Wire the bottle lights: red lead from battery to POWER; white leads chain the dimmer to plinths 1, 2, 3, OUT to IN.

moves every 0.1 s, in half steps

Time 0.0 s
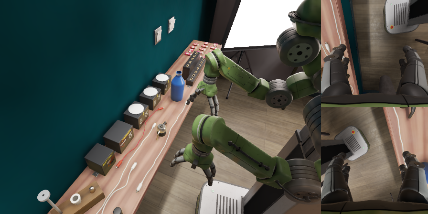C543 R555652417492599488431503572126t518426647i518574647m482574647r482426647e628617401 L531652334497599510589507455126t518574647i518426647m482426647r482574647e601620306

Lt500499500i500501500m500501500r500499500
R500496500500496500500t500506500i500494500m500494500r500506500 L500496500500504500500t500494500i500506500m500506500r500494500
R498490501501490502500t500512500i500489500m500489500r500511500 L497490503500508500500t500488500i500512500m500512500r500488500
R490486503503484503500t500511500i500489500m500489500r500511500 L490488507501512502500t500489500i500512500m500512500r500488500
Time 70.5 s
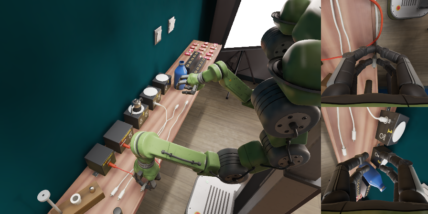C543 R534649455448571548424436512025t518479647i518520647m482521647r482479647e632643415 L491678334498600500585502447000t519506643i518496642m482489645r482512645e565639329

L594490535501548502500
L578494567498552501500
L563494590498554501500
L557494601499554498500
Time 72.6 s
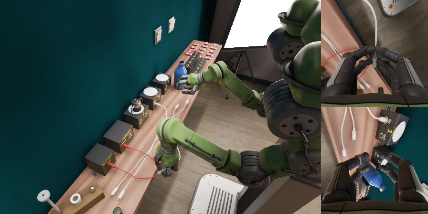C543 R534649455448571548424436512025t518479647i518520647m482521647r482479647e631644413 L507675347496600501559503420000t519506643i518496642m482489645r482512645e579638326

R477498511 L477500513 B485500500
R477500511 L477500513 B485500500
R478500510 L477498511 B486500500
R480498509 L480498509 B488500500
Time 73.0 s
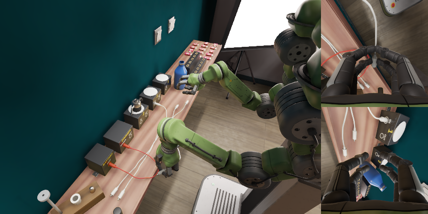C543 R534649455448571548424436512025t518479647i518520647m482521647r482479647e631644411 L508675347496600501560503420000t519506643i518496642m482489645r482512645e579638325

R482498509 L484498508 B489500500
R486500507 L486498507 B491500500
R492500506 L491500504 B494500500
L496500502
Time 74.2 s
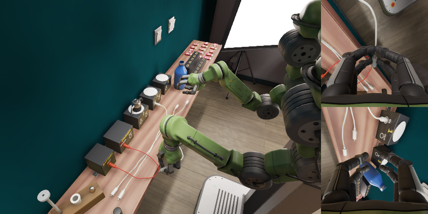C543 R534649455448571548424436512025t518479647i518520647m482521647r482479647e631644410 L511675351496600501551502414000t519506643i518496642m482489645r482512645e581638324

L547494566498542496500
Re500502500 L555494578498550496500e511480504
Re500504500 L557492588499554498500e505478506
L557492597501556497500
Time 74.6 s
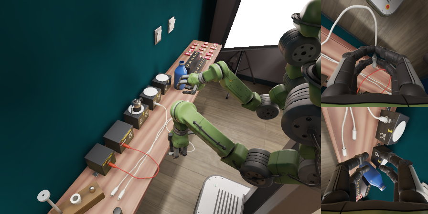C543 R534649455448571548424436512025t518479647i518520647m482521647r482479647e631645410 L522674369498600500515500401000t519506643i518496642m482489645r482512645e583634325

L551490602501556497500
L538490608501554497500
L521492614501548497500
L492494614502540499500
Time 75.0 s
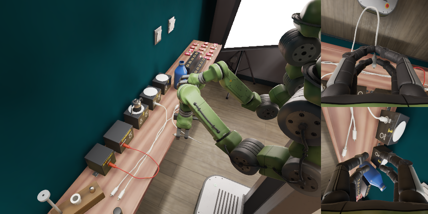C543 R534649455448571548424436512025t518479647i518520647m482521647r482479647e631645410 L529672393500600499478499403000t519506643i518496642m482489645r482512645e577632334

L465496608502532499500
L442500592502522499500
L430504577504514500500
L430508558504508500500
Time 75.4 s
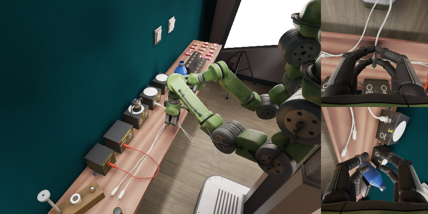C543 R534650456448571548424436512025t518479647i518520647m482521647r482479647e631645410 L517673412501600499463500407000t519506643i518496642m482489645r482512645e564628352

L436508542503504501500
L448508527
L461508516
L477504508
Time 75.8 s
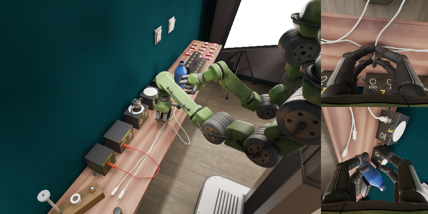C543 R534649456448571548424436512025t518479647i518520647m482521647r482479647e631645410 L507676418501600499462500408000t519506643i518496642m482489645r482512645e556625360

hold
hold
hold
hold
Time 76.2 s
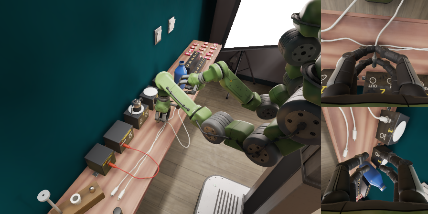C543 R534649456448571548424436512025t518479647i518520647m482521647r482479647e631645410 L506676418500600500462500408000t519506643i518496642m482489645r482512645e555625360

hold
hold
L494498501501502502500
L484496503
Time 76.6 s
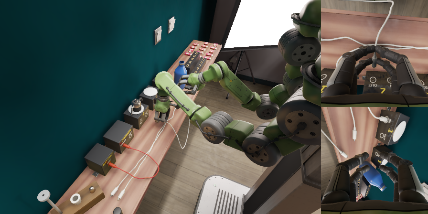C543 R534649456448571548424436512025t518479647i518520647m482521647r482479647e631645410 L505675419500600500461500408000t519506643i518496642m482489645r482512645e555625360

L473496508501500502500
L465496514502500504500
L463498515
L467498514
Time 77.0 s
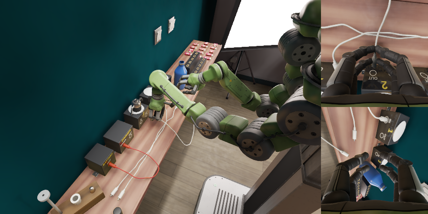C543 R534649456448571548424436512025t518479647i518520647m482521647r482479647e631645410 L497675422498600501461500408000t519506643i518496642m482489645r482512645e550622364

L477496511
L484496508
L483498506
L483498506
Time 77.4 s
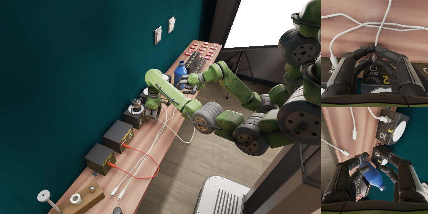C543 R534649456448571548424436512025t518479647i518520647m482521647r482479647e631645410 L494675424499600501461500408000t519506643i518496642m482489645r482512645e547619366

L488496503
hold
hold
hold
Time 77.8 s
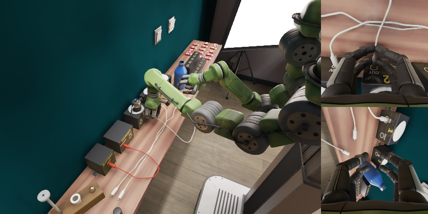C543 R535649456448571548424436512025t518479647i518520647m482521647r482479647e631645410 L493675424499600501461500408000t519506643i518496642m482489645r482512645e546618367

hold
L488496503
L485496505
L482494504
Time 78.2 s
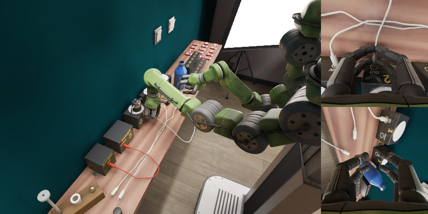C543 R535649455448571548424436512025t518479647i518520647m482521647r482479647e631645410 L493675424499600501461500408000t519506643i518496642m482489645r482512645e545617368

L480494505
hold
hold
Lr500464478
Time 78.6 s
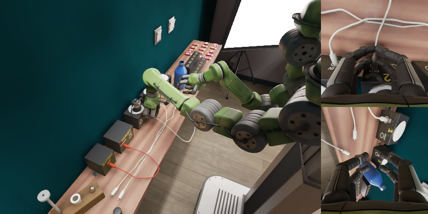C543 R535649455448571548424436512025t518479647i518520647m482521647r482479647e631645410 L492675425499600501461500408000t519506643i518496642m482489645r482512645e544617368

hold
hold
L494496501
L499498498
L503498496
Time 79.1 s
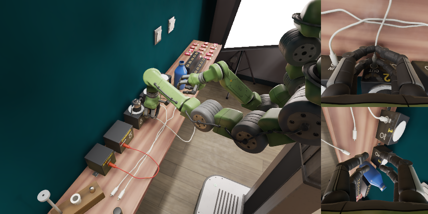C543 R534649456448571548424436512025t518479647i518520647m482521647r482479647e631645410 L492675425499600501461500408000t519506643i518496642m482489645r482512645e545617368

L505498496
L505498496
hold
hold
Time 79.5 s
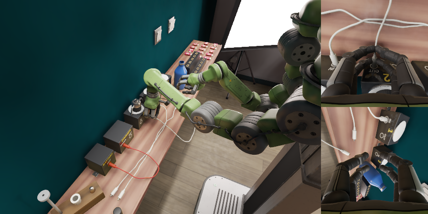C543 R534650456448571547424436512025t518479647i518520647m482521647r482479647e631645410 L492675425498600501461500408000t519506643i518496642m482489645r482511645e546618367

L503498496t500484491i500523486m500532481r500468481
L501498497t500495497i500509496m500517492r500483492
Lt500509502i500491503m500498500r500502500
Lt500514504i500483505m500491502r500509502
L501498497t500513503m500490501r500510501
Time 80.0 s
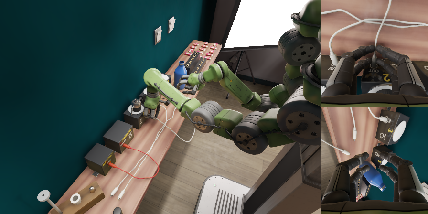C543 R534649456448571548424436512025t518479647i518520647m482521647r482479647e631645410 L492675424498600501461500408007t519513645i518490644m482486646r482514645e546618367

L501496497m500491501r500509502
L501490497t500502500m500496500r500503500
L503482496m500499500
L503474492501492502500m500501500r500499500
